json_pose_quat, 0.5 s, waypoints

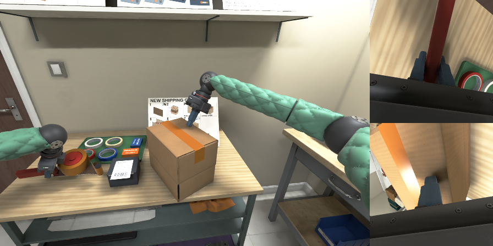R 848 -5 233, -29 42 -86, 48 -71 -51, 0. L 680 569 88, 11 45 -89, 93 27 26, 22. Base. Camera 154 6 574, 90 1 -44, 2 -100 0
{"right": {"position": [0.848, -0.005, 0.233], "rotation": [0.250, -0.922, -0.284, 0.080], "gripper": 0.000}, "left": {"position": [0.680, 0.569, 0.088], "rotation": [0.086, -0.560, -0.793, -0.223], "gripper": 0.022}, "base": [0.000, 0.000, 0.000]}

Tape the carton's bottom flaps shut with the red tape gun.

{"right": {"position": [0.848, -0.004, 0.228], "rotation": [0.248, -0.923, -0.283, 0.078]}, "left": {"position": [0.652, 0.564, 0.022], "rotation": [0.156, -0.570, -0.799, -0.108], "gripper": 0.000}, "base": [0.000, 0.001, -0.001]}
